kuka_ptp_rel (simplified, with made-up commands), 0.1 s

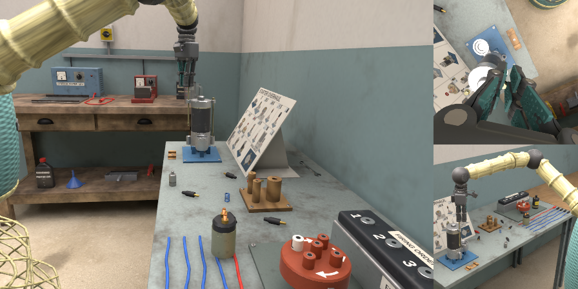R joints 124 25 68 90 -59 -84 -142, 765 -18 294, -1 1 -100, -33 94 1, 9. Torso joints 565. Base. Camera 242 -1065 392, 52 81 -29, 85 -53 3

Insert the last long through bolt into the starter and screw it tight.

PTP_REL {A1 -0.54, A2 0.27, A3 0.17, A4 0.40, A5 -0.55, A6 0.23, A7 -3.48}
GRIP(0.0)
